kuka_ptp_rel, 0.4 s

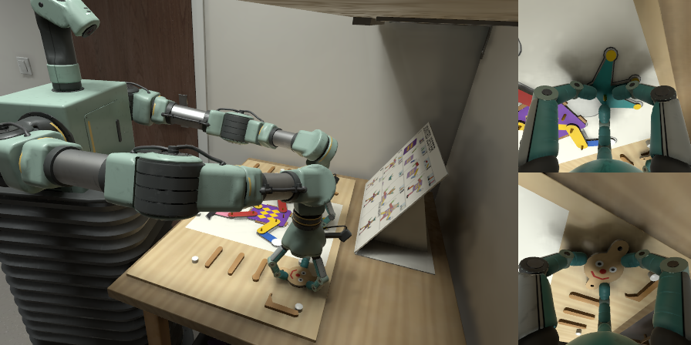R joints 97 24 -112 69 -102 89 -54, 607 -176 20, -1 0 -100, -33 -95 0, 52, tips 0 -36 138, 29 17 135, -29 16 135. L joints 80 2 -72 43 109 -116 -119, 642 48 14, 0 0 -100, 96 -29 0, 26, tips 0 21 132, 18 -11 133, -18 -11 133. Torso joints 320. Base. Camera 547 -733 547, -7 90 -44, 100 9 4

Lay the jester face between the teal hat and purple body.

R: PTP_REL {A1 1.40, A2 -0.21, A3 0.05, A4 0.27, A5 0.38, A6 1.27, A7 -0.27}
R: GRIP(35.6)
L: PTP_REL {A1 2.61, A2 7.83, A3 -3.47, A4 15.84, A5 9.20, A6 -4.57, A7 11.17}
SET_torso({t1 -0.9})
